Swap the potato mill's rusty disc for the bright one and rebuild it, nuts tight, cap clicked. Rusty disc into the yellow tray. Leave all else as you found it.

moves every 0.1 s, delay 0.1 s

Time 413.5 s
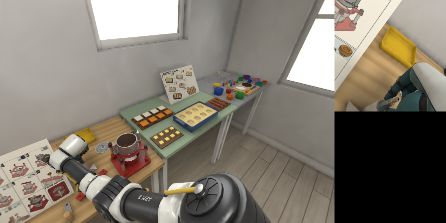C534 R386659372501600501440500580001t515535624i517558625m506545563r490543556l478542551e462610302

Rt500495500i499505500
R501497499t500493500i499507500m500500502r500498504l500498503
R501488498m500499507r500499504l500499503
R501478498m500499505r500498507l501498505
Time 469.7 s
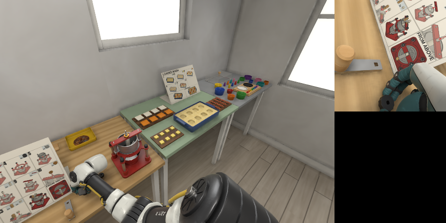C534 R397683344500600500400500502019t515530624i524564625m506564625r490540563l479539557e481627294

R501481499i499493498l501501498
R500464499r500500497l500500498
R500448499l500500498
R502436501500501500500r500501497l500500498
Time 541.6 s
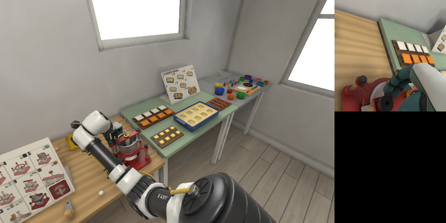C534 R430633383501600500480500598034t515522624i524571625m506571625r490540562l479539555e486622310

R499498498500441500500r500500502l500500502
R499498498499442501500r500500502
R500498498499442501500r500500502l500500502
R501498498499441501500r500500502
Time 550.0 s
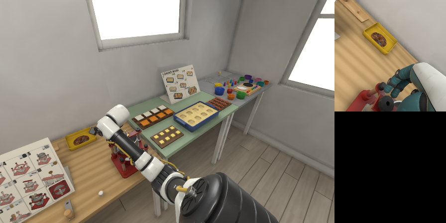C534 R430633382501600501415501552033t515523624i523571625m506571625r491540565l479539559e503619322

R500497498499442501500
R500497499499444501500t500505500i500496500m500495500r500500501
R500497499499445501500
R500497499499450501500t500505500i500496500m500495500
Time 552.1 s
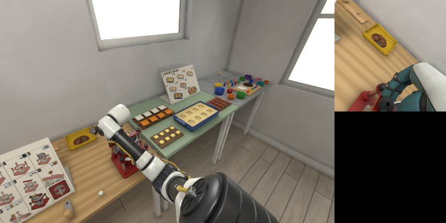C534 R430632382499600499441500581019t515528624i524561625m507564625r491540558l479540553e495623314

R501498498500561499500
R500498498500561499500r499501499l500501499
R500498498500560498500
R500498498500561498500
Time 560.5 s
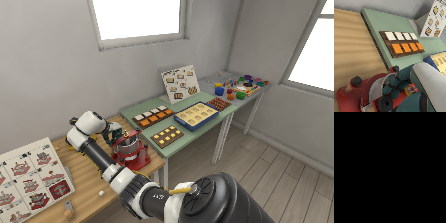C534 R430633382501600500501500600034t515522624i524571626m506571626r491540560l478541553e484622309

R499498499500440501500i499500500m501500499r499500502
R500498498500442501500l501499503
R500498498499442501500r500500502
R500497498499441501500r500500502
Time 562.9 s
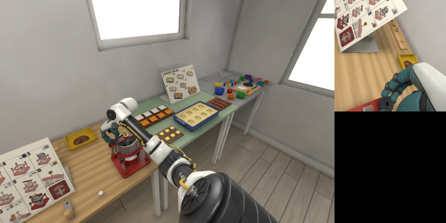C534 R430632382500600499403500525018t514529625i525561626m506562625r490541558l479540553e506616326

R500498499501537500500i497485494r500501499l500501499
R500498498500537499500
R500498498500537499500
R500498499500537499500t505529489r499501499l500501499
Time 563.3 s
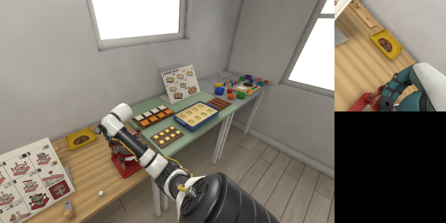C534 R430632382500600499427500568017t514529625i525561626m506563625r490542557l478541551e499622318

R500498499500537499500
R500498498500538499500
R500498498501538499500
R501498498501537499500
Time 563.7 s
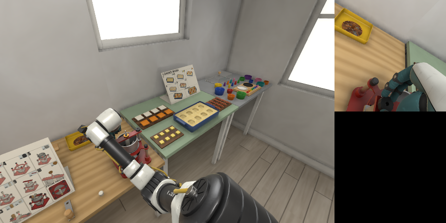C534 R430633382500600500470500596017t514529625i525561626m506562625r490542556l478542551e487623310

R501498499500537499500
R501498499500537499500
R500498498500537499500
R500498498500538499500
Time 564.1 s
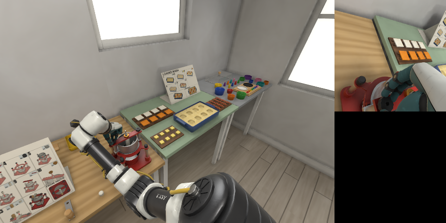C534 R430633382500600500521500598017t514529624i525561626m506563625r490542556l478542551e476618307

R501498498500537500500t507530489i496485494r500501500
R501498498500535500500
R501498498500524500500
R501498498500496500500
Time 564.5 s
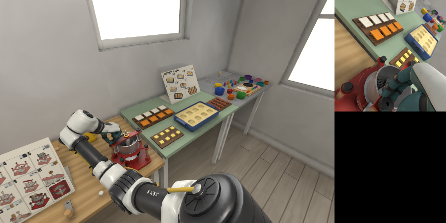C534 R430633382500600500564500577018t512529624i524561625m506563625r490543556l478542551e468610309

Rt510530488m499485493
hold
hold
hold
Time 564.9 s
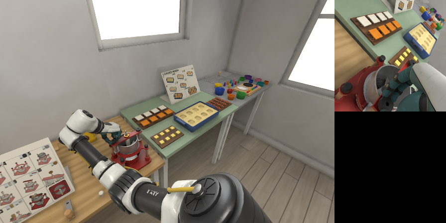C534 R430633382500600500557500582018t514529625i523562626m506563625r490543556l478542551e470612308

Rt506524492i498487495m500489495
Rt502509498i499495499m500495499
R501498498500500500500t500499500i500501500m500501500
Rt500497500i500503500m500503500
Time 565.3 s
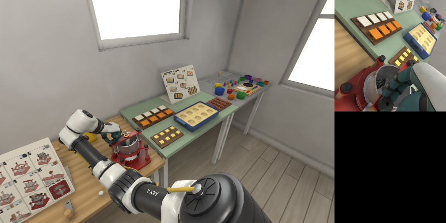C534 R430633382500600500557500582020t514528625i524563626m506564626r490543556l478542551e470612308

Rt500496500i500505500m500505500
R500496499t501490499i500512499m500511499r500500503l500499501
R500486499t501492500m500508500r500500504l501498505
R499476498501498500500t501498500i500504500m500503500r500496505l500498504
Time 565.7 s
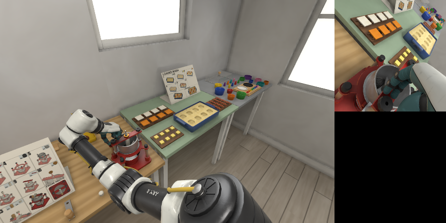C534 R430631382500600500557500582039t515519624i524573625m506573625r490543559l478541552e470612309

R496472492501490500500t500501500r500498505l501498506
R490477485500481500500m500499500r500500503
R486491478500472500500r500501503l501500504
R483505474500467500500r500500502
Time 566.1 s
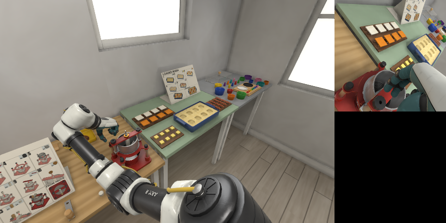C534 R428623379500600500542500591037t515520624i524573626m506573625r490541563l479539558e469612307

R482514473500465500500l500500501
R481515474500464500500r500499501
R482514474500464500500
R482514473500464500500
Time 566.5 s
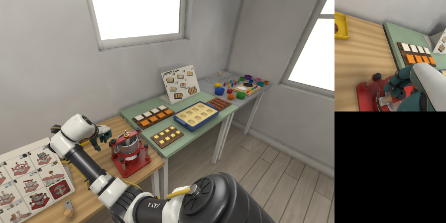C534 R420629368500600500488500599037t515521624i524573626m506573625r490540566l478539559e473621297

R481514473500464501500
R481515473500464501500
R482514474500464500500
R482514474500464500500
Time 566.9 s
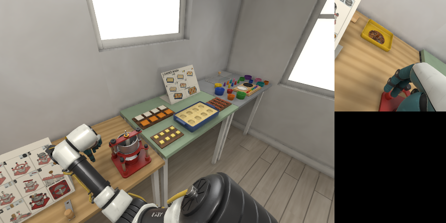C534 R412636358500600500442500581037t515521624i524573626m506573625r490540566l478539559e478626292

R482514474500464500500
R482514474500464500500
R482514474500464500500
R482515473499464500500
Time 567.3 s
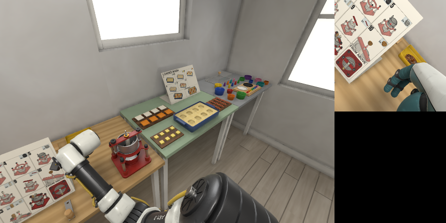C534 R405641349500600501413500549037t515521624i524573626m506573625r490540566l478539559e479628290

R482515473499464500500
R482514474499464500500
R482514475499464500500
R481514474500464500500
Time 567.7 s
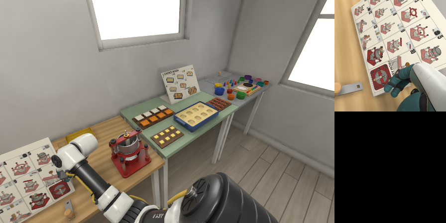C534 R397648338500600500400500495037t515521624i524573626m506573625r490540566l478539559e477626292

R481514474500464500500
R482516474499464500500
R484524476499467500500
R487533479500473501500
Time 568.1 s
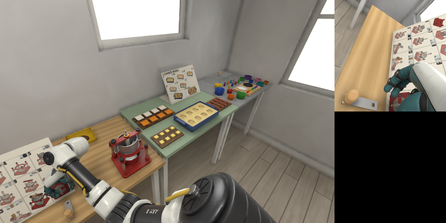C534 R390656328501600500414501449037t515521624i524573626m506573625r490540566l478539559e469619294

R492534486500483501500
R497526494500492501500
R500514498
hold
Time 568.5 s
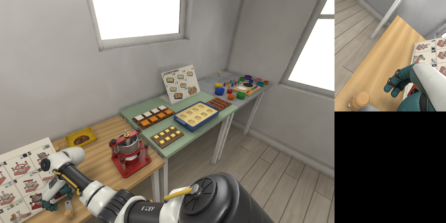C534 R388668325500600500424500435037t515521624i524573626m506573625r490540566l478539559e467617295

hold
hold
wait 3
R500499499
hold
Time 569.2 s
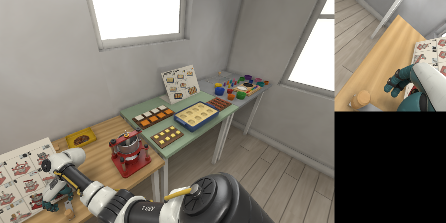C534 R387668325500600500423500436037t515521624i524573626m506573625r490540566l478539559e467617295

hold
hold
R501507499500499499500
R503517499500498499500
R503525499
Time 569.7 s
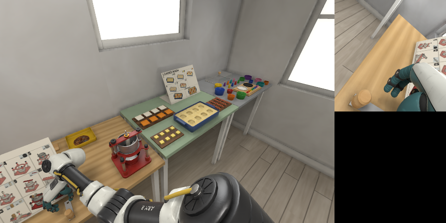C534 R387670325500600500424500435037t515521624i524573626m506573625r490540566l478539559e466617295

R503527499
R502525499
R501521499t500505500i500494500m500495500
R500512499
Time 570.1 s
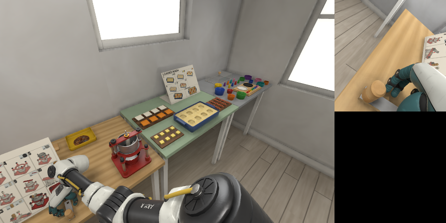C534 R388682325501600500425500434035t515521624i524571626m506572625r490540566l478539559e465615297

Rt500505500i500494500m500495500
Rt500504500i500494500m500495500
Rt500504500i500494500m500495500
Rt500504500i500493500m500495500
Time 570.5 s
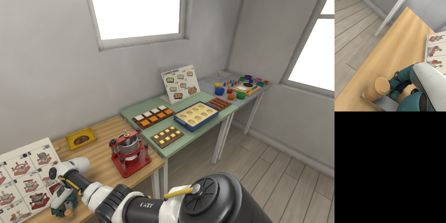C534 R388683325500600500425500434022t515527624i524564626m506565626r490540566l478539559e465614297

Rt500499500i500498499m500495500
Rt500508498i499495498m500497498
Rt501517495i498492497m500494497r500500497l501500498
Rt502524493i498489497m500492496
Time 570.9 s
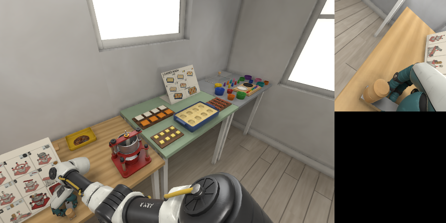C534 R388683325501600500425500434020t515527624i524562625m506563625r490540565l479539559e465614297

Rt502522493r500500497l501501497
Ri498488496m499491496r500500497
R500492498l501500498
R500481498r500500497l500500498
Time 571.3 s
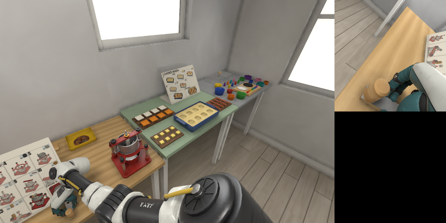C534 R388683325501600500425500434018t515529624i524562626m506563625r490540561l479540556e465615297

R500463499
R501445500r500501497l500500498
R507436505
R517435515r500501498l500501498
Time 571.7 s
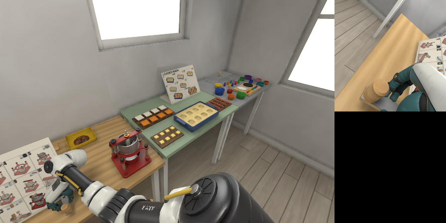C534 R389668325500600500425500434018t515529624i523562626m506562625r490541558l479540554e467617295

R529445528500501500500
R538456538
R544464543500501499500t503521493r500501499l500501499
R546467545499501499500
